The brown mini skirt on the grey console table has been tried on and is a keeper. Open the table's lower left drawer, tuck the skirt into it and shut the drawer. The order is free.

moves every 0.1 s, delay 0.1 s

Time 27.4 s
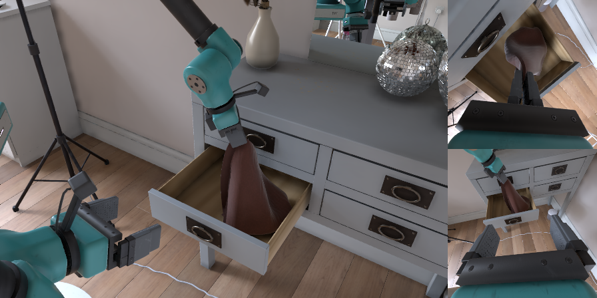C535 R469608354564530571576493435094 L511633443538593503508500400007

L480537511
L483534509500499500500
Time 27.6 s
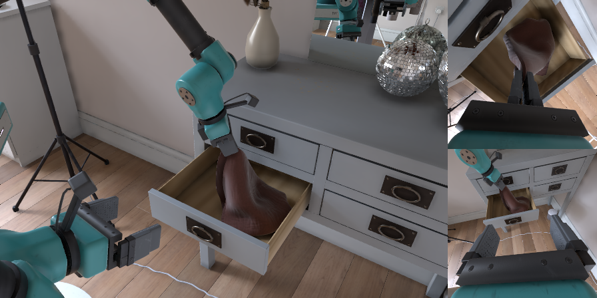C535 R469608354564530571576493435094 L507640445538592503509500400007

L487531508
L489531506500499501500
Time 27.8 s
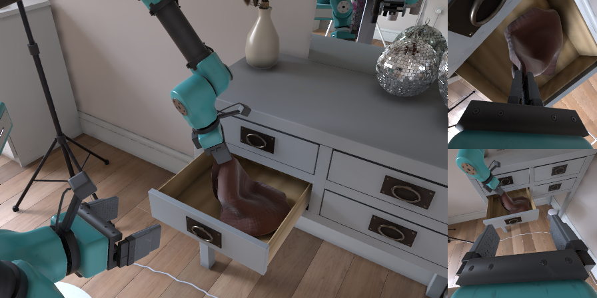C535 R469608354564530571576493435094 L502650448538592503510499401007

L491530505
L492531504501499500500
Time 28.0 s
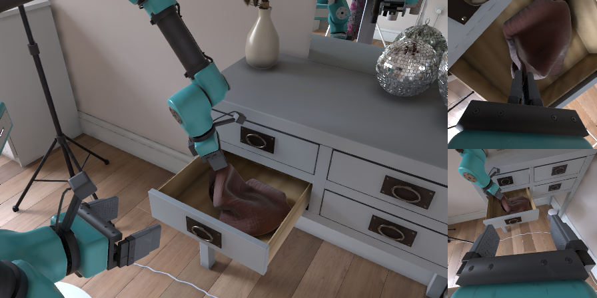C535 R469607354564530571576493435094 L500656450538593503511499401007

L494531503
L496531502
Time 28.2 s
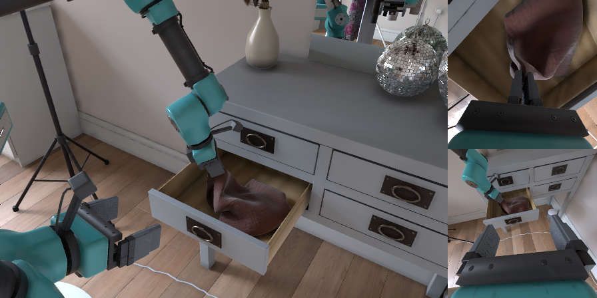C535 R469607354564530571576493435094 L498663451537593504511500401007

L498527502
L499521501
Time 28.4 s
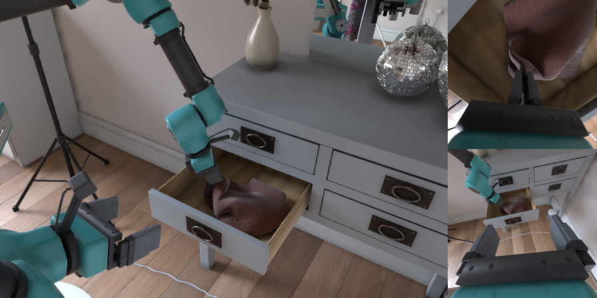C535 R469608354564530571576493435094 L497670451538593504512500401007

L500511500
L500504499
